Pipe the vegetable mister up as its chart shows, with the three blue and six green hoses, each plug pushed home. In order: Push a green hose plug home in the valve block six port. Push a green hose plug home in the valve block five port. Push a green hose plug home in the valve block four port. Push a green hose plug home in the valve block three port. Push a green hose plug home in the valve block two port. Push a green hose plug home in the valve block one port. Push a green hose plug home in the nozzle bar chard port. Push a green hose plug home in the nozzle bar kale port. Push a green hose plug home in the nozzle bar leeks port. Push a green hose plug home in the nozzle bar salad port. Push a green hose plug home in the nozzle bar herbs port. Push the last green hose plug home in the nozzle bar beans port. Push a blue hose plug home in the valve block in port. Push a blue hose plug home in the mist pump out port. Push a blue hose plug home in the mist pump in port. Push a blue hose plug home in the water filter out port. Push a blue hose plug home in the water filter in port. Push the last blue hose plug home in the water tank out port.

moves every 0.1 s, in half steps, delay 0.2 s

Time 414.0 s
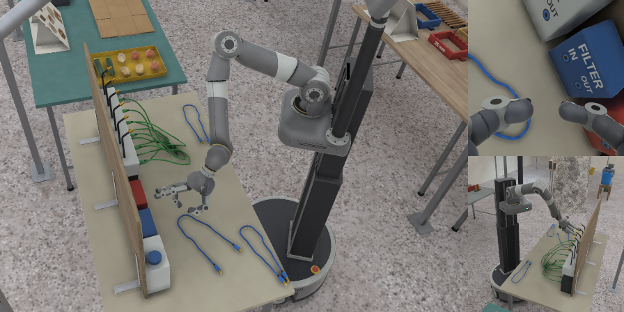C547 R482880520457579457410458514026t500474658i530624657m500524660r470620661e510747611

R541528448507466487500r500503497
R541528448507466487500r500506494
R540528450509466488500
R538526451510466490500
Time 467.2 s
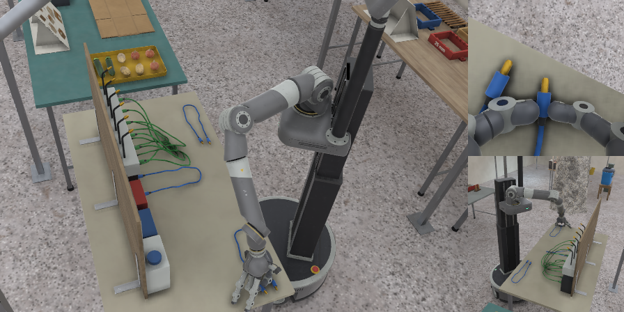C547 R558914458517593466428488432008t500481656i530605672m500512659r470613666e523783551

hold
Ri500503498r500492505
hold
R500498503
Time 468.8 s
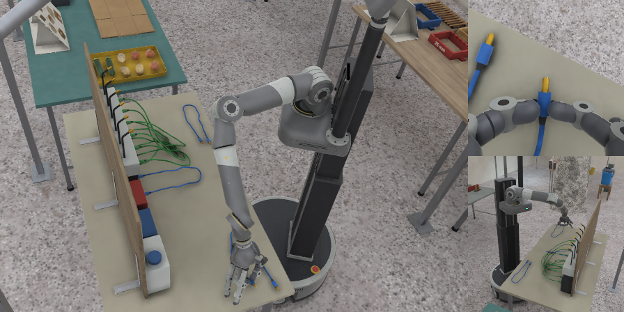C547 R547905460522590462428488431007t500482657i530605672m500512660r470592677e514784564

R430488513
R408484518r500503499
R406484519t500508496i500498501
R419488522500504500500t500507496i500498501m500487492
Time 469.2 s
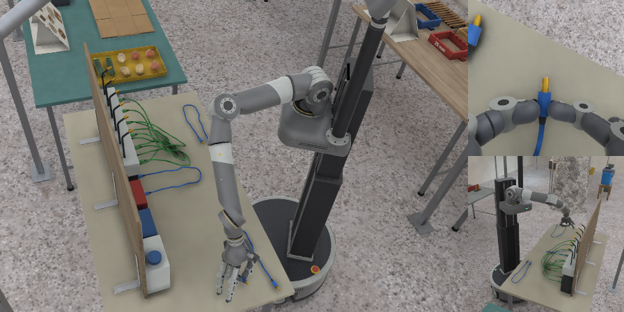C547 R536904462522590462428488431007t500481657i530601674m500512660r470592678e512786569

R429490529498512501500i500498501
R445490540497522502500
R458494547495532504500
R468496550495536504500t500509495i500499500m500484490r500501499e498418514
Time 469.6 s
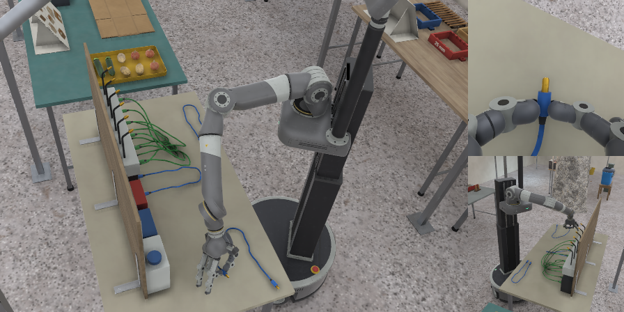C547 R519901468519590460424488436007t500481657i530600675m500512660r470594677e508788579

R472496552495536504500t500511493m500481487e510402490
R477496543495528504500t500513492i500498500m500478485e517412477
R484496532497520502500t500515491i500497501m500476483e519436473
R487498525500516503500t500516490i500497501m500473480e513460485
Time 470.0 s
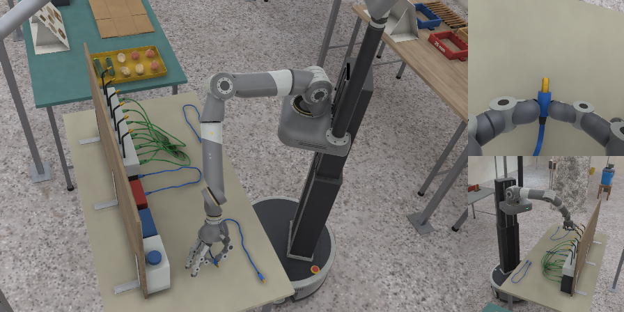C547 R511900479505588453410483459007t500481657i530598675m500512660r470594676e508772582

R489500526501516502500t500517489m500472479e497492515
R487500530500520503500t500519488m500470478
R479498541498528504500t500517490i500498501m500473481r500499501
R472498549496534505500t500514493i500494502m500477486r500495502
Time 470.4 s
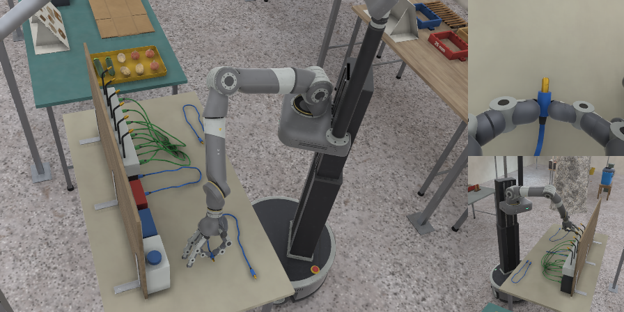C547 R508900484497588452406481471007t500482657i530595676m500512660r470595676e510763580

R469498552495538506500t500511494m500481489
R470498550495538506500t500513493i500498501m500478486r500498501
R472498552496536505500t500515491i500502500m500476483r500502499
R472498552498536507500t500517490i500503499m500473481r500503499
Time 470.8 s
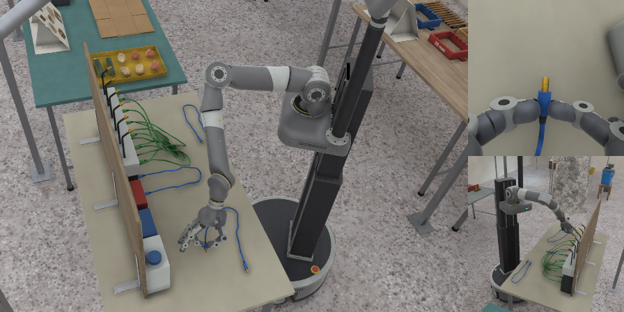C547 R502899495481586453403477497007t500482657i530590678m500512661r470591678e504773600

R472498552498538507500t500519488i500502499m500471478
R472500552499538506500i500502499m500469477r500502499
R470500553500536507500e500524530
R473502553500536507500e502528526
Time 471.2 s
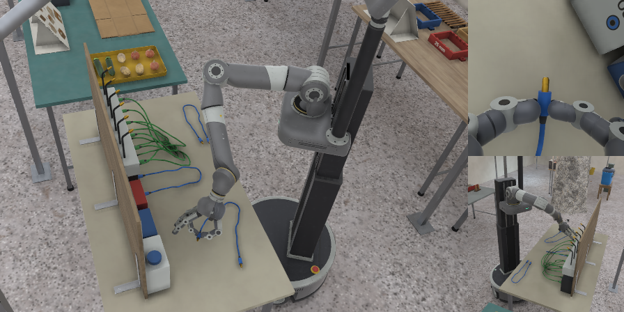C547 R495898507465584459407473525007t500482658i530593677m500512661r470593677e503781612

R473500553500538507500e502522519
R472500552502538506500e501516512
R472502552503536508500
R470500553503536508500
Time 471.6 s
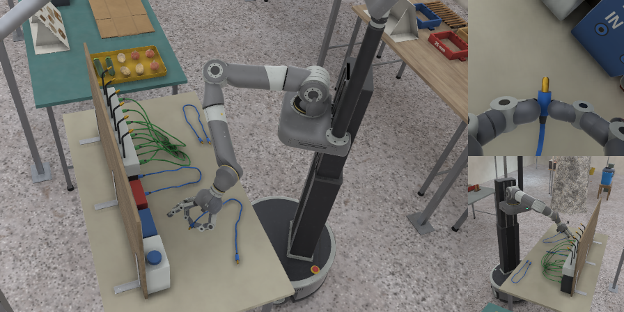C547 R488898519451582470419469550006t500482658i530594676m500512661r470594676e504785618

R473500553504536505500
R473500553505538506500
R470500553505538506500e500508493
R472500552506536505500e500508493
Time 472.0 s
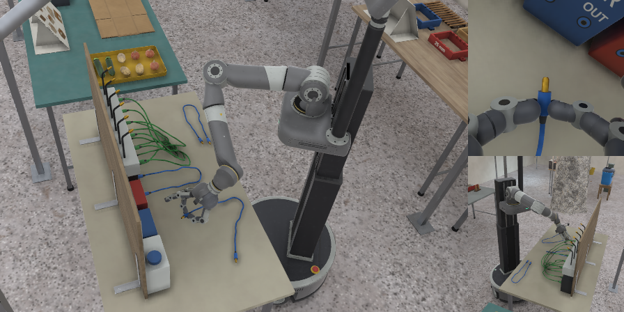C547 R482898531441580486437465569006t500482658i530594676m500512661r470594676e504787620

R472500552506536505500e499504488
R470500543512532506500e497502477
R466502528519524505500
R464506512526516505500
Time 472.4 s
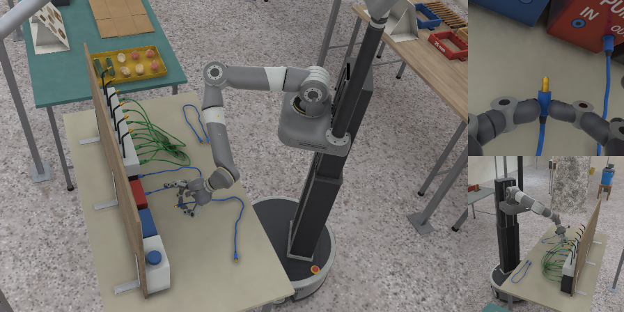C547 R475898543437577506459460582006t500482658i530594676m500512661r470594676e504789619

R463508501533510507500
R461506492538508506500
R460506490538506506500e510524407
R461508492538506506500e514534413
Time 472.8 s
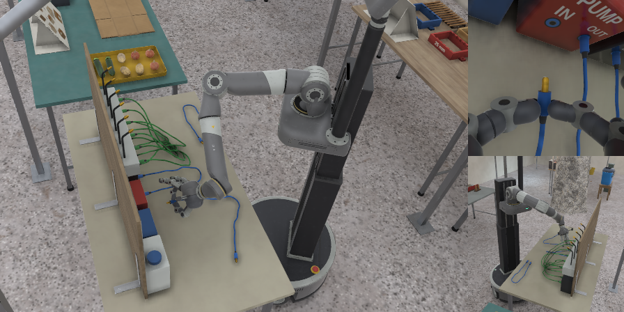C547 R467899546435570528471442576006t500482658i530594676m500512661r470594676e503790607

R462510494538506506500e520536414
R466506491532506506500e523534427
R477504493522504506500
R488502497512502503500
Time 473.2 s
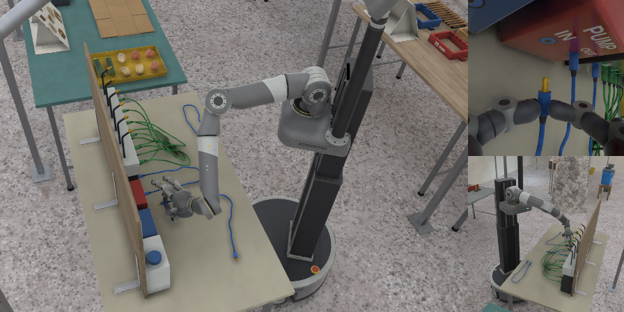C547 R458900545434556549477422559006t500482658i530594676m500512661r470594676e506796588

R494500499506500501500m500470478
Rt500516490i500498501m500475482r500497501
Rt500512492i500494502m500480486r500494503
Rt500509494i500495502m500484490r500495502
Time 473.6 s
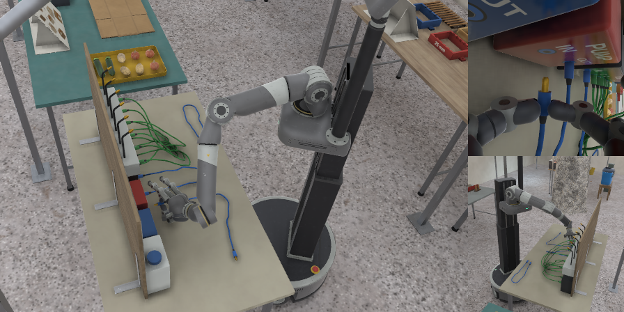C547 R455900544434551555480417552006t500482658i530594676m500512661r470594676e509800580

Ri500499500r500499500
Ri500503499r500503499
hold
hold
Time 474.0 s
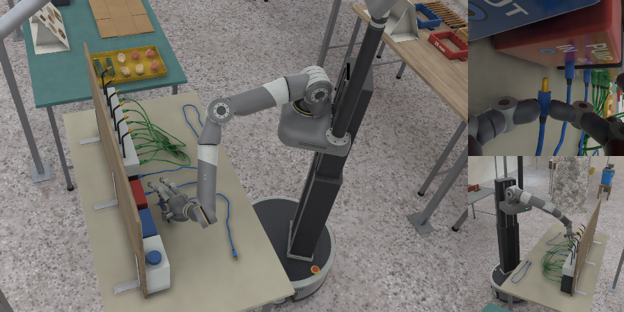C547 R455900544434551555480417552007t500482658i530590678m500512661r470590678e509800580

R492500499i500502499r500502499
R482500496500500497500
R476502495502500496500
R475502497
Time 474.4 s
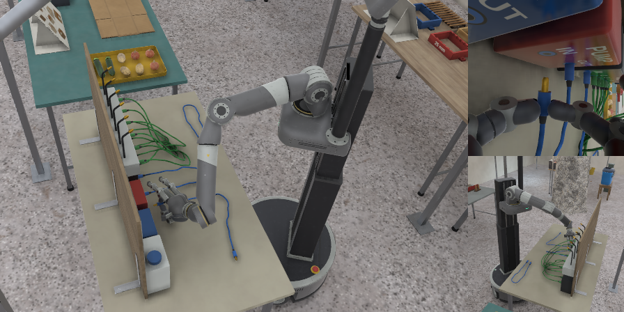C547 R454900544434551555479417552007t500482658i530593677m500512661r470593677e509800580

R480500497500500497500
R485498497
R490500497
R493500498
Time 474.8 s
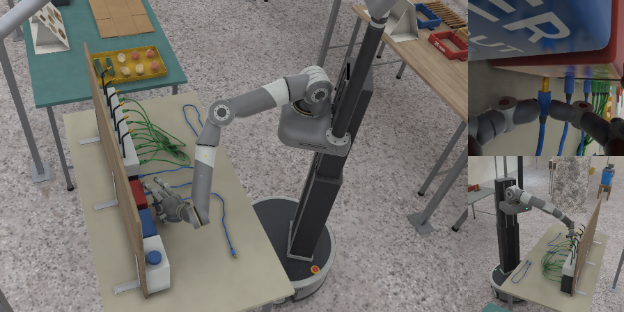C547 R449901543435552556478417551007t500482658i530594676m500512661r470594676e510802579

R493500498t500512493m500481487
R492500496t500513492m500479486
R494498495t500512493m500481487r500499500
R498496494t500514492m500478485
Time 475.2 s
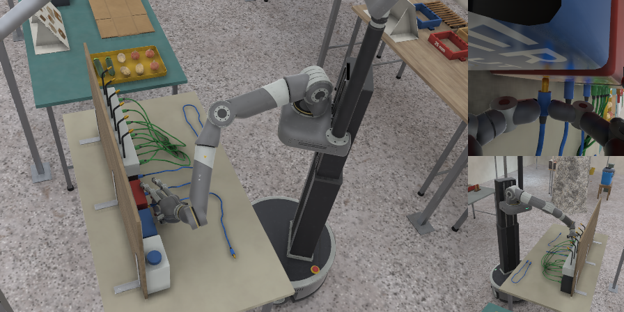C547 R447901542435552556478417551007t500482658i530595676m500512661r470594676e510802578

R497496492t500515490m500475482r500501500
R498494491t500517489m500472480r500501500
R498494491t500519488m500470477
R494496492t500519487m500469476
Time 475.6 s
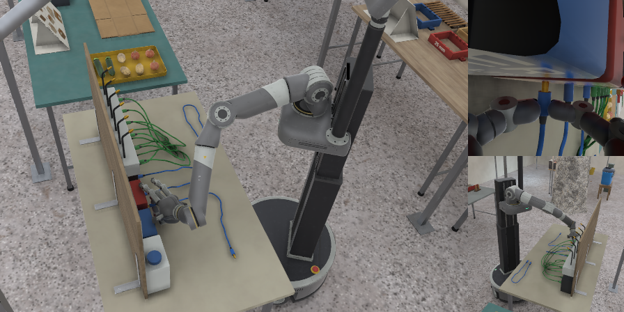C547 R447900542436552556477417551007t500482658i530594676m500512661r470594676e511803578

R490498493
R490498493
R492498493
hold
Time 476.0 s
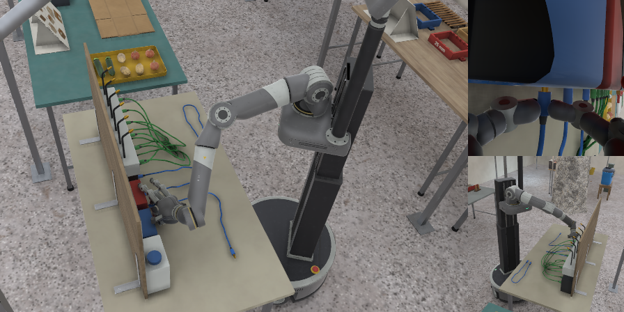C547 R446900541436552556477417551006t500482658i530594676m500512661r470595676e511803577

hold
R498498497t500518489m500472479
R500498497t500508495m500486492
Rt500499500m500499500
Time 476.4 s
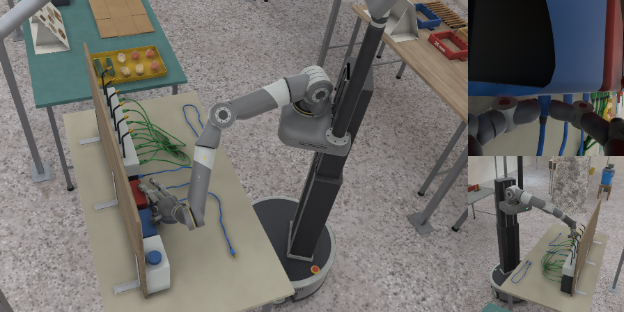C547 R446900541436552556478417551007t500482658i530594676m500512662r470595676e511803577

R500498497500498503500t500498500m500502500
R500500500496488511500t500497500m500503500e492496519
R500504507493476518500t500496500m500505500
R500506513493472520500t500496500i500511494m500508499r500511494
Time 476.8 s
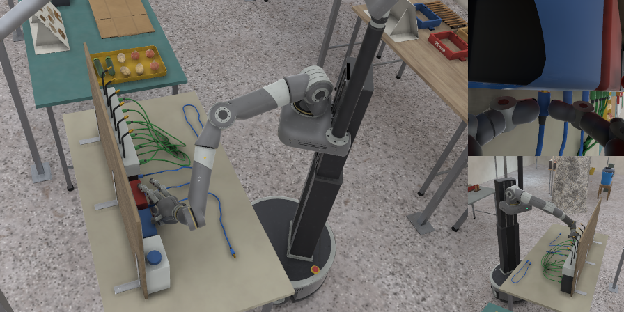C547 R446900540432550553479417552010t500480658i530594676m500513662r470595676e510802578

R500504510492472519500t500499500i500517491m500506499r500519489
R502504506494482512500i500522487m500503499r500520488
Ri500517489r500518488
Ri500513490r500511492
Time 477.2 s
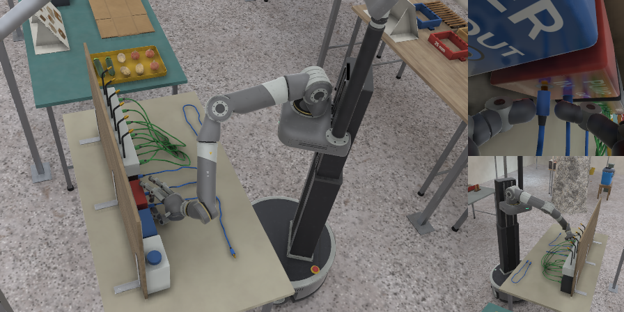C547 R445901542418543537479417552019t500477658i530607670m500520661r470608669e508800584

Rt500501500i500509493m500495499r500509493
hold
Rm500495500
Rm500495500
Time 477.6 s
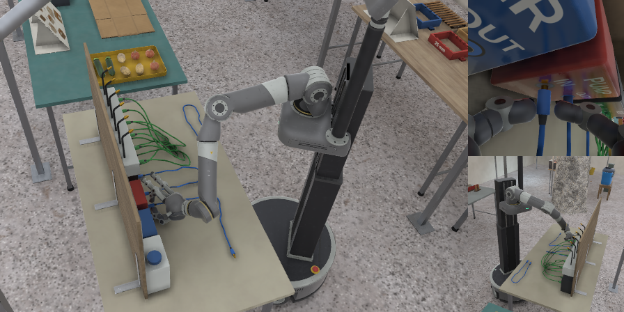C547 R445901542417543536480417552016t500478658i530624657m500518660r470624658e508800585

Rm500495500
Rm500499500
Rt500507497i500498502m500490494r500498502
Rt500515492i500494505m500479486r500494505
Rt500520488i500491508m500472479r500491508
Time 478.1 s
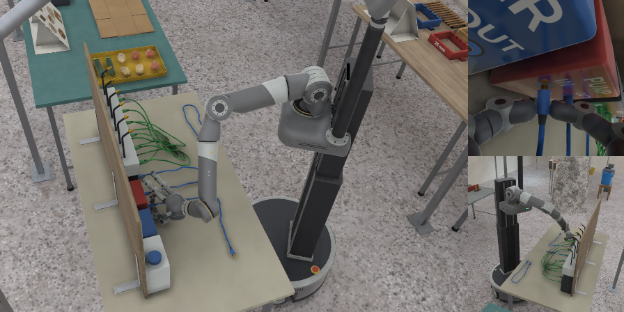C547 R445901542417543536480417552012t500478658i530625657m500513661r470625657e508799585

Rt500518489i500492507m500473480r500492507
R500500500t500519489i500492506m500471480r500492506
Rt500518490i500492506r500492506
Ri500494504r500494504
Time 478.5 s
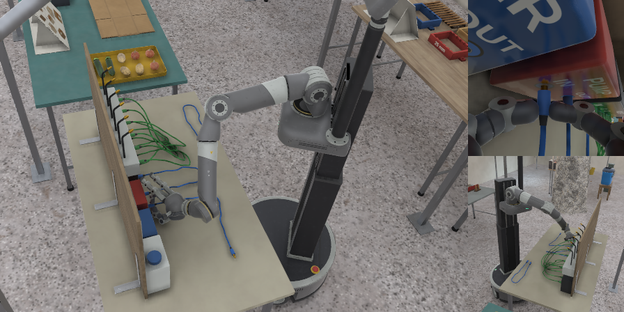C547 R445901542417543536480417552008t500481657i530617663m500512659r470617663e508800585

R496500498
R492500496
R488498494
R484498492
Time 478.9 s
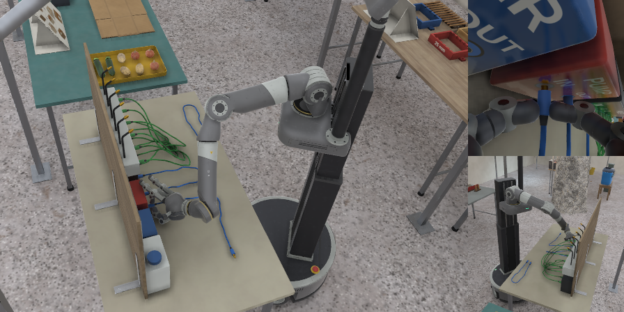C547 R445901542417543536480417552007t500482657i530606672m500512659r470606672e508800585

R483498491
R480498490
R477498490
R481498492
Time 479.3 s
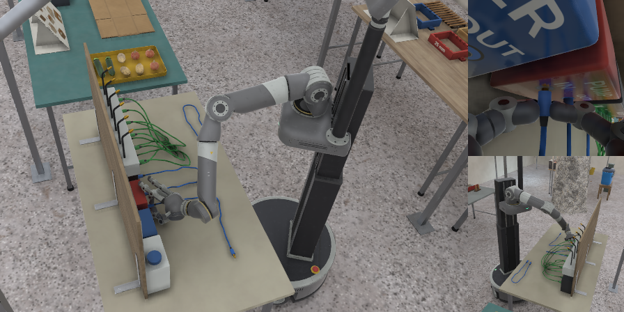C547 R444901541417543536480417552008t500482656i530604673m500513659r470604673e508800584

R481498492
hold
hold
R492496496
R503496500e498500507
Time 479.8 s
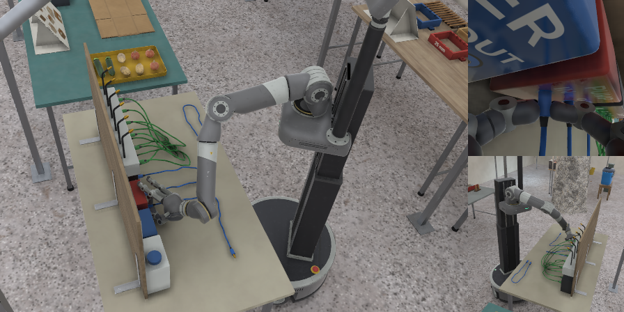C547 R443901541417543536480417552008t500482656i530604673m500513659r470604673e508800584

R504498502
R503498500
hold
hold
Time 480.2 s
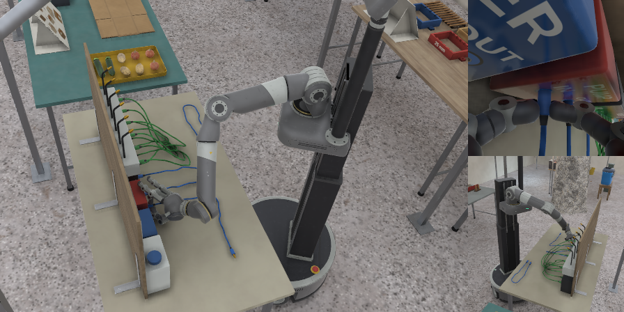C547 R444901541417543536480417552007t500481657i530604673m500512660r470604673e508800585

Rt500509495i500502499m500484491r500502499
Rt500499500i500501500m500499500r500501500
Rt500498500m500501500
R500500500t500498500m500502500
Rt500497499i500499501m500503499r500499501
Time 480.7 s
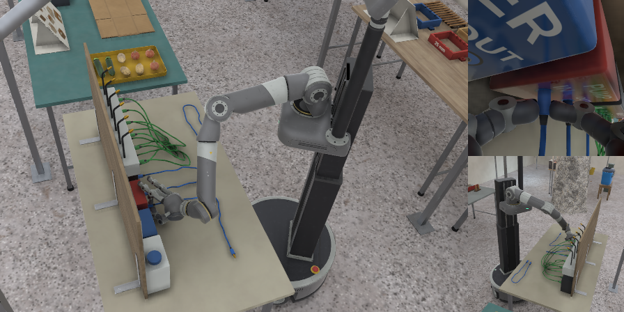C547 R444901541417543536480417552009t500480657i530604673m500513660r470604673e508800585

Rt500492501i500505497m500509500r500505497
Rt500493500i500513491m500510499r500513491
Rt500497501i500510493m500507500r500510493
Ri500513490r500513490
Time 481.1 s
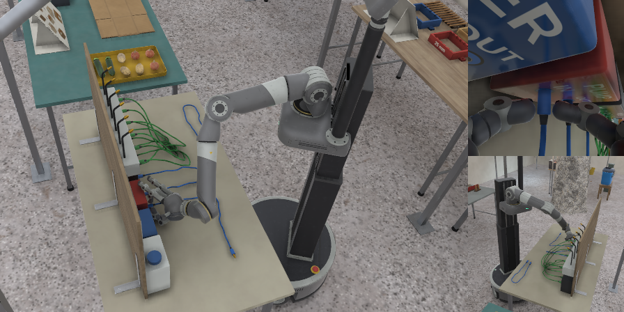C547 R444901541417543536480417552021t500475657i530607671m500519660r470607671e508800585

Rt500501500i500510492r500510492
Rt500501500i500507494r500507494
Ri500504496r500504496
Ri500503497r500503497
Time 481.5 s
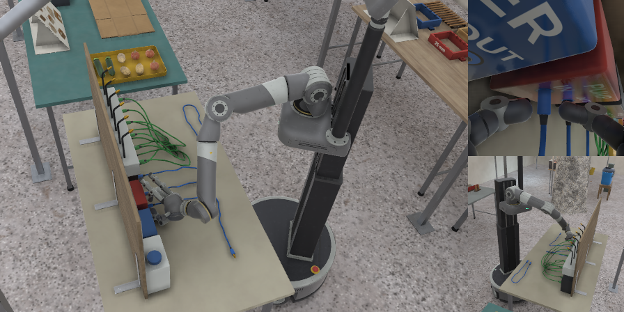C547 R444901541417543536480417552027t500473658i530621660m500524660r470621660e508800585

Ri500504496r500504496
R503500500
R508498501i500503497
R522492499497500500500
R536482495496500498500
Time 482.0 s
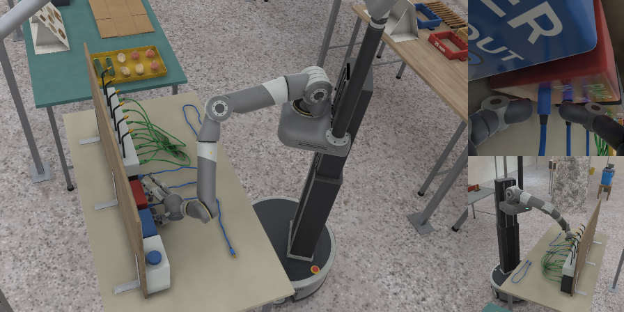C547 R444901541417543536480417552027t500474658i530621661m500524660r470621661e508800585

R549472488492500496500i500503497
R555466480487496493500e490466520
R556468475484490492500i500503497e491466527
R555474476486484491500i500503497e492466529
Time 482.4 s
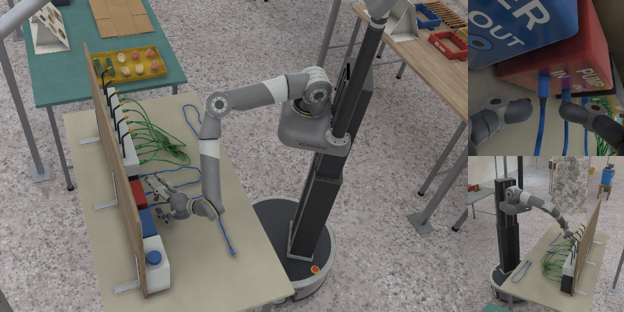C547 R452897540418546534478420555027t500474658i530619662m500524660r470621661e507795586

R555482476487476490500i500503497e491462534
R553488477487472487500e492470542
R551488478487470487500
R551488478490468487500
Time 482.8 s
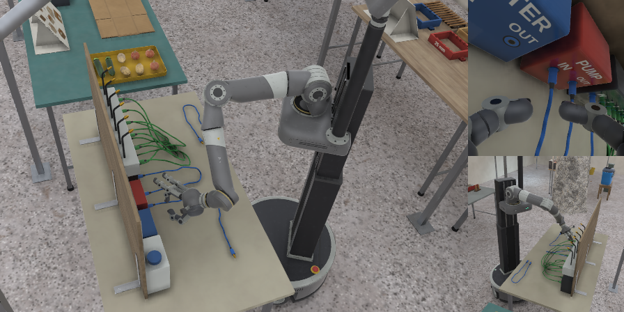C547 R466891533418556515463429560027t500474658i530616664m500524660r470621661e504786595

R553492480492468486500i500506495
R551494478491470484500e497472545
R550498480492470483500e498478544
R550500480493468485500i500505496
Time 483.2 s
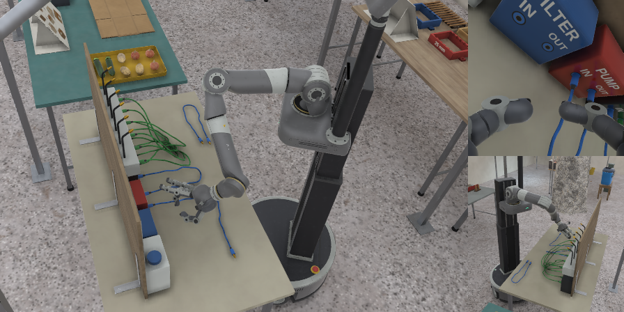C547 R476889528422563495445437555027t500474658i530616664m500524660r470621661e504780601

R551500478493468485500i500505496
R550500480494468482500i500505496
R550500480497468482500i500504496e503474530
R550500480498468481500e504472525
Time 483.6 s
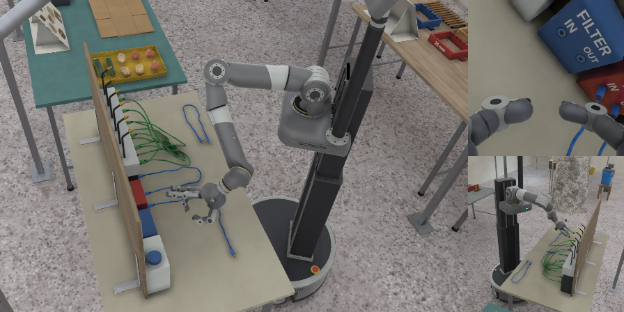C547 R487889523434570475427447543027t500474658i530621661m500524660r470621661e503776609

R550500480498468481500i500503497e505470519
R549500478501468482500e504468512
R551502478501468482500e506470501
R550502477502468483500i500504496e505466494
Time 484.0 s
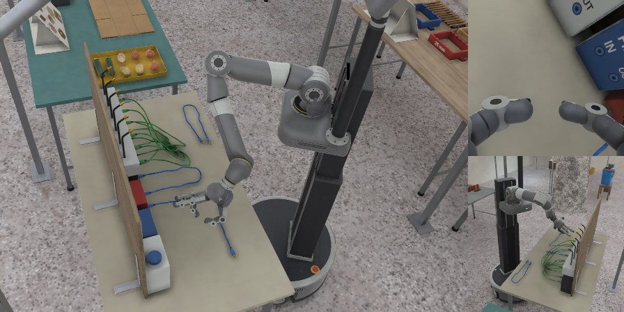C547 R499889518451578460413458525027t500474658i530621660m500524660r470621661e504769613

R550508480504468482500
R549516478504468482500
R549522478505468484500i500504496
R547526479508468484500
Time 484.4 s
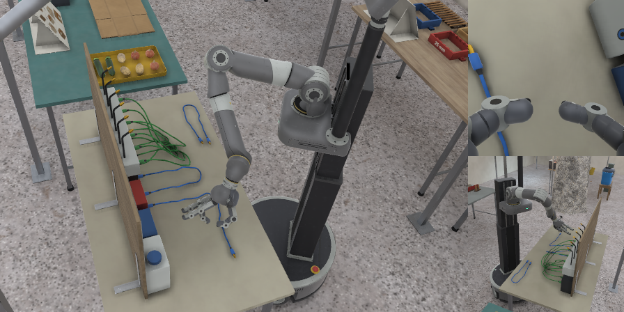C547 R511890513472584453405469502027t500474658i530622659m500524660r470621661e505763611

R547526479508470484500
R546524478509470486500
R538522484509474488500
R526514488505482494500
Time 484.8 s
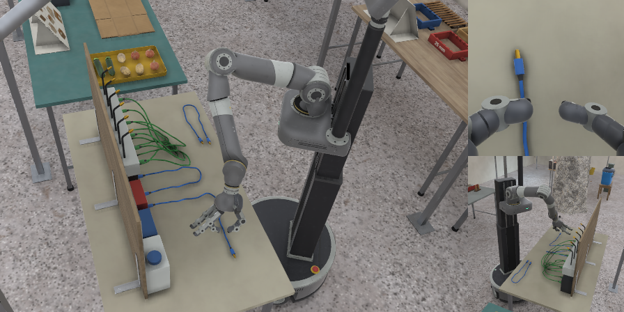C547 R522896508493588453404481478027t500474658i530622660m500524660r470621661e507758600

R514508495504490495500
R504502499
hold
hold
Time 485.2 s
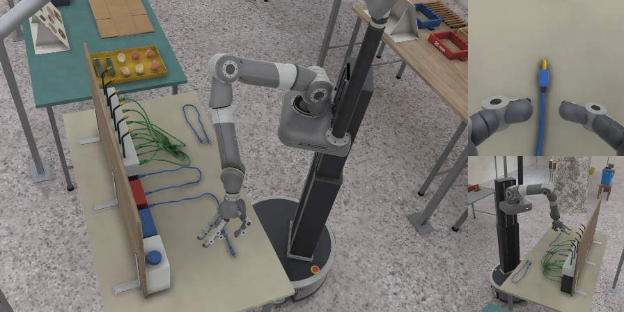C547 R529900506506590457408488463027t500474658i530622660m500524660r470621661e511754587

hold
R502510493
R503522485
R506534475500498500500
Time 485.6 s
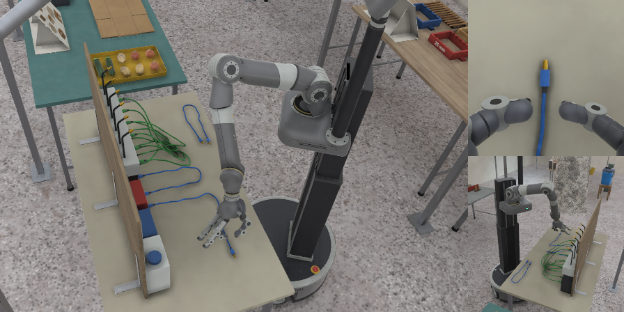C547 R529900506506590457408489463027t500474658i530622660m500524660r470621661e511753586

R507542470
R505542474
R501536482
R500528490
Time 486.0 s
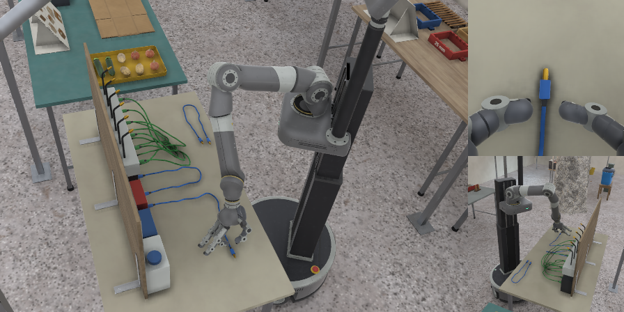C547 R530908500507590457408489462027t500474658i530622660m500524660r470621661e510763579

R500522497
R500516500
R500510500
Rt500503501i500503497m500495500r500504496e494516509
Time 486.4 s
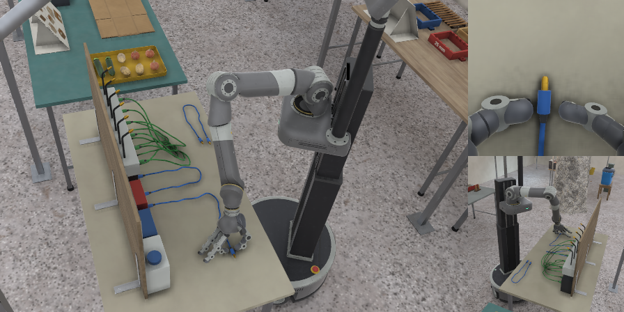C547 R530914498507590457408489462026t500474657i530622660m500524660r470621661e510768578

hold
Rm500495500
Rt500502502m500495500
Rt500502502m500495500
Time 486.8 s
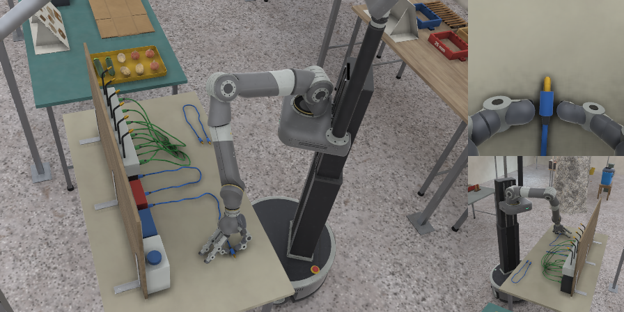C547 R531914498507590457408490462021t500477656i530621660m500521660r470620661e510768578

Rt500502502m500495500
Rt500502502m500495500
Rt500503502m500495500
Rm500495500
